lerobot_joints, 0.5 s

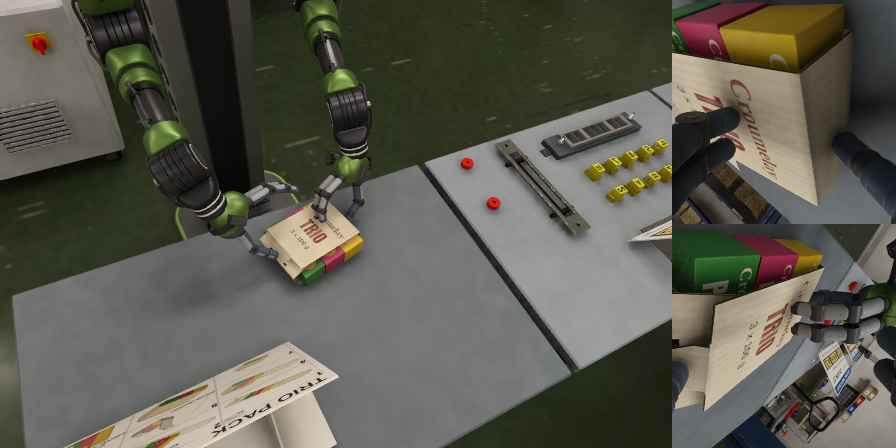R joints 1 -2 91 21 -63 -110, 511 -75 110, 15 84 -52, -50 52 69, 124, tips 0 -73 143, 12 68 147, -12 68 146. L joints -16 -4 88 -11 -63 -60, 518 51 51, 42 -58 -70, 12 80 -59, 63, tips 0 41 146, 12 -37 146, -12 -40 146. Torso joints 816. Base. Camera 987 -288 857, -46 34 -82, 50 86 8
{"right_j1.pos": 0.8, "right_j2.pos": -2.4, "right_j3.pos": 91.0, "right_j4.pos": 20.5, "right_j5.pos": -63.4, "right_j6.pos": -109.8, "right_grip.pos": 98, "right_thumb_x.pos": 0.0, "right_thumb_y.pos": -73.1, "right_thumb_z.pos": 143.4, "right_index_x.pos": 11.5, "right_index_y.pos": 68.1, "right_index_z.pos": 146.8, "right_middle_x.pos": -11.5, "right_middle_y.pos": 68.0, "right_middle_z.pos": 146.3, "left_j1.pos": -16.0, "left_j2.pos": -4.0, "left_j3.pos": 88.1, "left_j4.pos": -11.4, "left_j5.pos": -62.6, "left_j6.pos": -60.4, "left_grip.pos": 50, "left_thumb_x.pos": 0.0, "left_thumb_y.pos": 41.2, "left_thumb_z.pos": 145.7, "left_index_x.pos": 11.5, "left_index_y.pos": -37.0, "left_index_z.pos": 146.3, "left_middle_x.pos": -11.5, "left_middle_y.pos": -39.9, "left_middle_z.pos": 146.4, "t1.pos": 815.9, "forward.pos": 0.0, "left.pos": 0.0, "turn_left.pos": 0.0}

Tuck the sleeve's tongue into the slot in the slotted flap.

{"right_j1.pos": 0.3, "right_j2.pos": -2.0, "right_j3.pos": 90.1, "right_j4.pos": 21.2, "right_j5.pos": -63.2, "right_j6.pos": -109.8, "right_grip.pos": 95, "right_thumb_x.pos": 0.0, "right_thumb_y.pos": -67.8, "right_thumb_z.pos": 146.3, "right_index_x.pos": 11.5, "right_index_y.pos": 68.1, "right_index_z.pos": 146.9, "right_middle_x.pos": -11.5, "right_middle_y.pos": 67.4, "right_middle_z.pos": 146.8, "left_j1.pos": -16.3, "left_j2.pos": -3.6, "left_j3.pos": 87.1, "left_j4.pos": -11.9, "left_j5.pos": -62.5, "left_j6.pos": -59.9, "left_grip.pos": 47, "left_thumb_x.pos": 0.0, "left_thumb_y.pos": 40.2, "left_thumb_z.pos": 145.7, "left_index_x.pos": 11.5, "left_index_y.pos": -34.1, "left_index_z.pos": 146.4, "left_middle_x.pos": -11.5, "left_middle_y.pos": -40.2, "left_middle_z.pos": 146.4, "t1.pos": 815.4, "forward.pos": 0.0, "left.pos": -0.1, "turn_left.pos": 0.0}
